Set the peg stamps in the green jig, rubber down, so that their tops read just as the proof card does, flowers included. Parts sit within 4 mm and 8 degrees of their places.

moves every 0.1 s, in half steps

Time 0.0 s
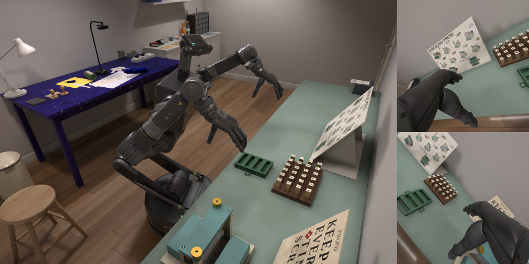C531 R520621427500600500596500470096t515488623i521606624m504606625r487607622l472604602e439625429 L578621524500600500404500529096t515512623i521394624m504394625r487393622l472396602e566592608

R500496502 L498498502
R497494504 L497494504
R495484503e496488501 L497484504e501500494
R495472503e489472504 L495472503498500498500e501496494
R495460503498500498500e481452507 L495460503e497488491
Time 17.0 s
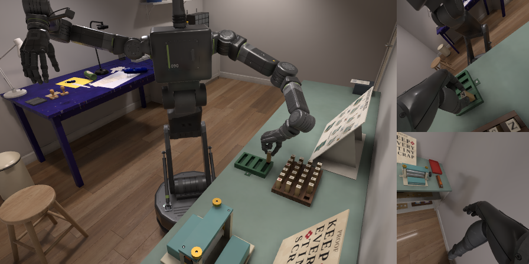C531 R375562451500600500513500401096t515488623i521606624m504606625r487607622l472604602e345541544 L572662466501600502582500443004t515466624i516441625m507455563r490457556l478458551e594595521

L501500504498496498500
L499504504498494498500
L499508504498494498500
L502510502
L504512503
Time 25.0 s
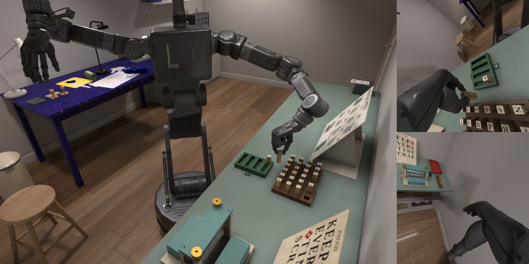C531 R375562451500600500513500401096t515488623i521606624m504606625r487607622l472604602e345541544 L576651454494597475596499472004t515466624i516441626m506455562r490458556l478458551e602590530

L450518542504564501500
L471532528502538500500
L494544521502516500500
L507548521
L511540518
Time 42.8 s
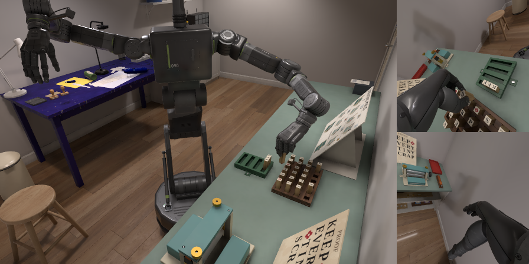C531 R376562451500600500513500401096t515488623i521606624m504606625r487607622l472604602e345541544 L581651450500600501590500543003t515465624i516439625m506455563r490457556l478458551e602594533

L435498511502610500500e443498407
L437500512502608500500e440488409
L441500510502602498500e437486416
L450504510502590498500e439490431
L466516509502564498500
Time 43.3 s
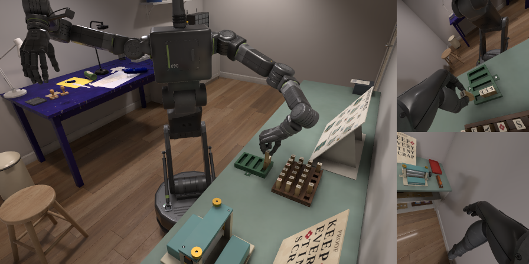C531 R375562451500600500513500401096t515488623i521606624m504606625r487607622l472604602e345541544 L566651452500600501591500458003t515465624i516439625m506455563r490457556l478458551e588593513

L482532509502538498500
L501546516500516500500
L511550520
L513538518500500500500
L509520510
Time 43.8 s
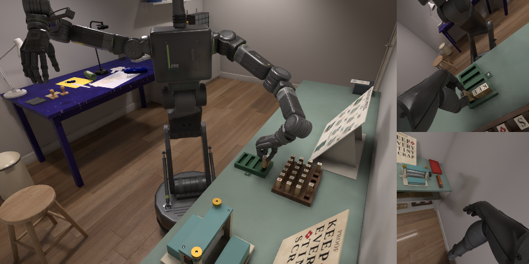C531 R375562451500600500513500401096t515488623i521606624m504606625r487607622l472604602e345541544 L565661456501600502582500443003t515465624i516439625m506455563r490457556l478458551e584597511

hold
L502502502
hold
hold
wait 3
L502496502
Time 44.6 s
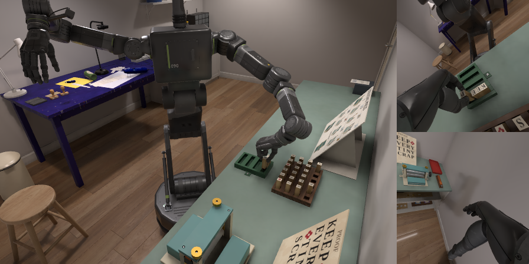C531 R375562451500600500513500401096t515488623i521606624m504606625r487607622l472604602e345541544 L565662456501600502582500443003t515465624i516439625m506455563r490457556l478458551e584597511

hold
hold
L502498500
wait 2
L503500505
L507504507
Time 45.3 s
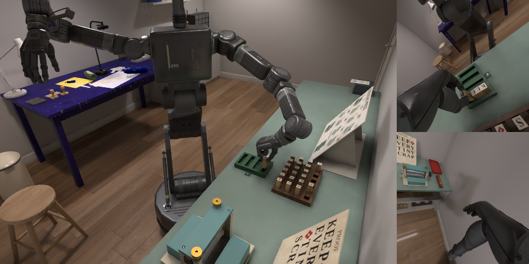C531 R375562451500600500513500401096t515488623i521606624m504606625r487607622l472604602e345541544 L565662456501600502582500443003t515465624i516439625m506455563r490457556l478458551e584597511

L507508507
L505510505
L504510503
L502512502
L502512502
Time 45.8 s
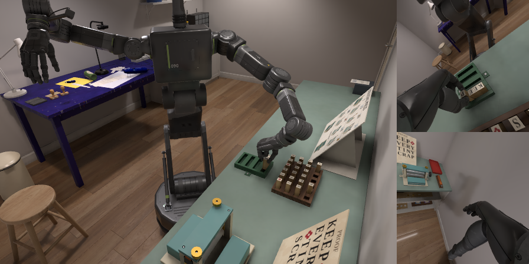C531 R375562451500600500513500401096t515488623i521606624m504606625r487607622l472604602e345541544 L567664457501600502582500443003t515465624i516439625m506455563r490457556l478458551e584598512

L502498502
L502494500
hold
hold
hold
hold
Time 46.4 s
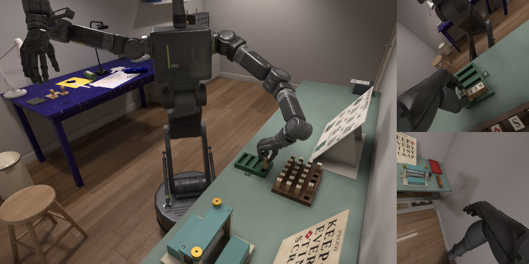C531 R375562451500600500513500401096t515488623i521606624m504606625r487607622l472604602e345541544 L567664457501600502582500443003t515465624i515439625m506455563r490457556l478458551e584598512

L500494500
L500490500
L498488498
L496490497
hold
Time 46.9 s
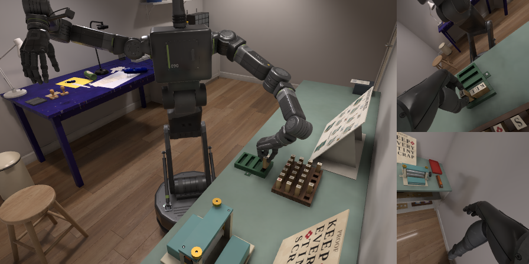C531 R375562451500600500513500401096t515488623i521606624m504606625r487607622l472604602e345541544 L566662456501600502582500443003t515465624i515439625m506455563r490457556l478458551e584597511

L500496500
hold
L502498500
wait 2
L502500502504498503500
L503504505507498505500
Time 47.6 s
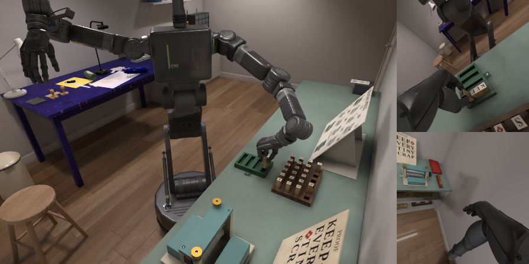C531 R375562451500600500513500401096t515488623i521606624m504606625r487607622l472604602e345541544 L566662456500600503583502444003t515465624i515439625m506455563r490457556l478458551e583597511

L503508505509498506500
L503508505
L501506504
L504506503
L504504503
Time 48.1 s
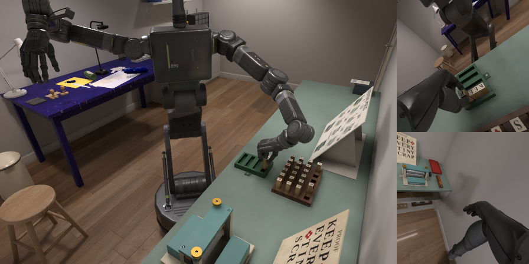C531 R375562451500600500513500401096t515488623i521606624m504606625r487607622l472604602e345541544 L566664456498600507583505444003t515465624i515439625m506455563r490457556l478458551e580598509

L502504502
hold
L500504502
L502504502
L502504502
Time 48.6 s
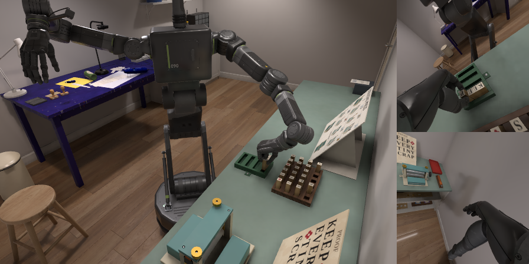C531 R375562451500600500513500401096t515488623i521606624m504606625r487607622l472604602e345541544 L566666457498600507583505444003t515465624i515439625m506455563r490457556l478458551e580599509

hold
L502504502
L502508502
L502512502
L502510502
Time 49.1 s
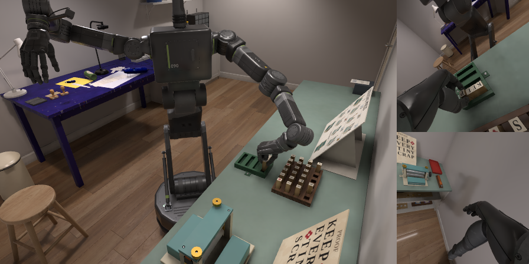C531 R375562451500600500513500401096t515488623i521606624m504606625r487607622l472604602e345541544 L566668457498600507583505444003t515465624i515439625m506455563r490457556l478458551e579599508

L502508502
L502504502
hold
hold
Lt501492497i502509497
Lt500497499i500504499
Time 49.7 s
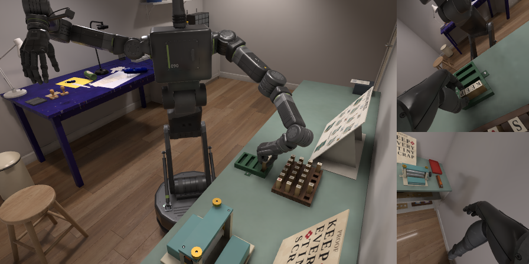C531 R375562451500600500513500401096t515488623i521606624m504606625r487607622l472604602e345541544 L566669457498600507583505444003t515465624i516439625m506455563r490457556l478458551e578600508

Lt500501500i500499500
hold
Lt500501500i500498500
Lt500501500
hold
L502490502
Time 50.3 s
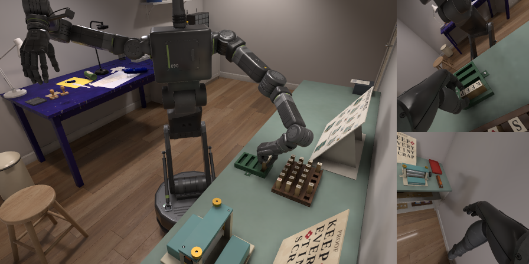C531 R375562451500600500513500401096t515488623i521606624m504606625r487607622l472604602e345541544 L566669457498600507583505444006t515467624i515437625m506455563r490457556l478458551e578600508

L502476502500498502500t500502500i500501500m500501503r500502502l500501502
L504458501500488502500i499500500m500500504r500501504l501502503
L508444499500476500500t501503500m500502506r500503504l501502506
L516454499500450500500i500499500m500500507r500501505l500500504
L522474500498422500500t500501500m500500504r500500504l500500503e571498571
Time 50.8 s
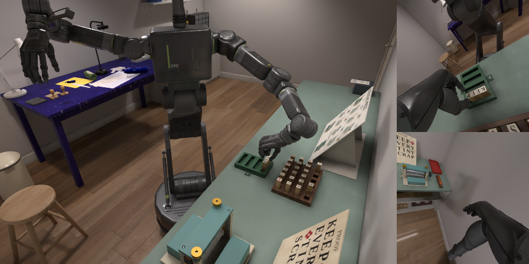C531 R375562451500600500513500401096t515488623i521606624m504606625r487607622l472604602e345541544 L567660456497600506588505454008t515470624i515436625m507457568r490459560l479460556e586597513

L528494501498400500500m500499504r500500504l500500502e578504592
L531496499498390500500r500501503e578500606
L529498497498386500500r500500502l500500501
L529498497498386498500m500500502r500500502l500500501
L525498496498394498500
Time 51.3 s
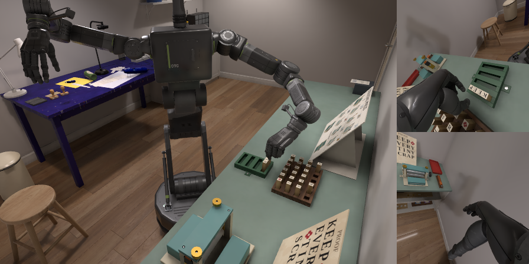C531 R376562451500600500513500401096t515488623i521606624m504606625r487607622l472604602e345541544 L574659455496600502589503545010t515471624i515435625m507456573r490460565l478460558e603597537

L523498496498404500500
L521500495498412500500l501501501
L521500495500418498500
L517500497500424498500
L515500496500424500500e500514522
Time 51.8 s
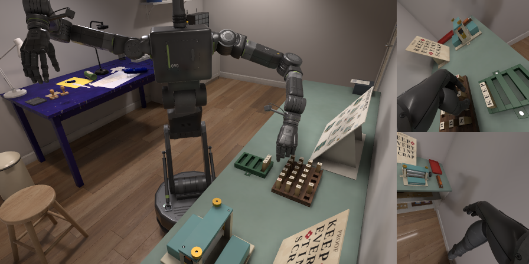C531 R375562451500600500513500401096t515488623i521606624m504606625r487607622l472604602e345541544 L580659454498600499535501594010t515471624i515435625m507457574r490460566l479461560e609592549

L517500497500416500500e487548520
L523498494500408498500e474572512
L528498492502398498500e465572492
L530500493502392498500e458566471
L528506492502392498500e453558454
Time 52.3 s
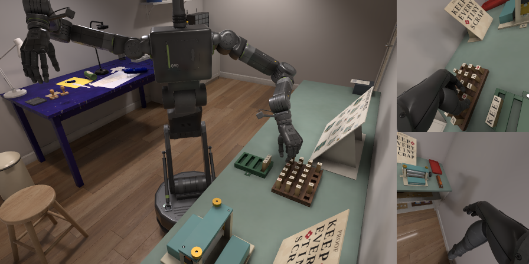C531 R375562451500600500513500401096t515488623i521606624m504606625r487607622l472604602e345541544 L585659453498600499459500591009t515471624i515435625m507457574r490460566l479461560e603605550

L525512494504402499500
L519514495504426499500
L511512498502456498500
L506508501502480498500
hold
